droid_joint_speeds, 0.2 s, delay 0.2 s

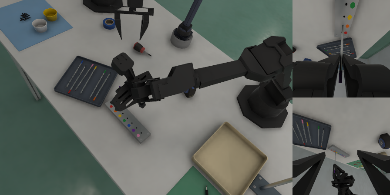R joints 63 2 106 -17 40 28, 307 -72 170, 41 40 -82, -70 71 -1, 66. L joints 34 38 60 37 64 -70, 492 44 125, -3 -63 -78, 100 -4 0, 4. Camera 785 295 713, -48 -25 -84, -63 77 14

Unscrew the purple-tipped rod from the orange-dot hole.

[0.00, 0.00, 0.00, 0.00, 0.00, 0.00, 0.00, 0.36, -0.28, 0.49, -1.35, -0.89, 2.47, 1.00]
